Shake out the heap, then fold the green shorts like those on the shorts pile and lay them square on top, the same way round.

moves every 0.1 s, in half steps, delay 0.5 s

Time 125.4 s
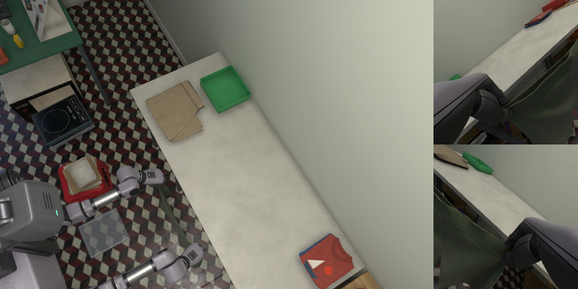C569 R491904278503599510574491566000t510544623i521550626m505554628r489547621l472548609e398844227 L450905353511599496404509473000t514462625i521449626m505449627r489453622l472452609e357844302

R550504526491502509500 L549504528496498512500
R549502528491502509500 L550502529496498512500
R550502529491502509500 L550502529498498512500
R548502525494502508500 L545502526499498511500
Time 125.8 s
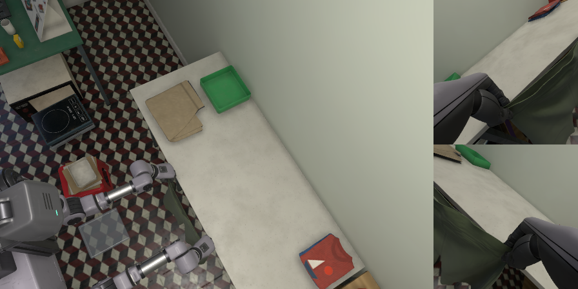C569 R503904285499600506576497565000t510544623i521550626m505554628r489547621l472548609e412842234 L462904360505600496404503471000t514462625i521449626m505449627r489453622l472452609e370842309

R530500516495502504500 L529500518499498506500
R511498506
hold
hold
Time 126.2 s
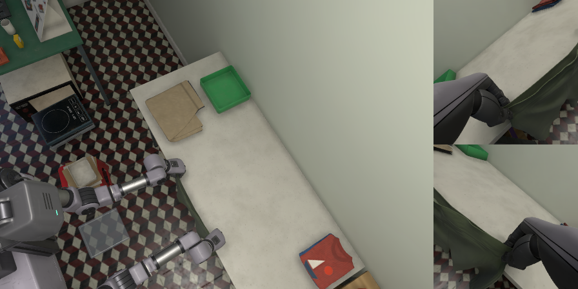C569 R513905290492600500577506564000t510544623i521550626m505554628r489547621l472548609e426837241 L472905365496600493405494469000t514462625i521449626m505449627r489453622l472452609e384837318

hold
hold
B501500500
B505500500
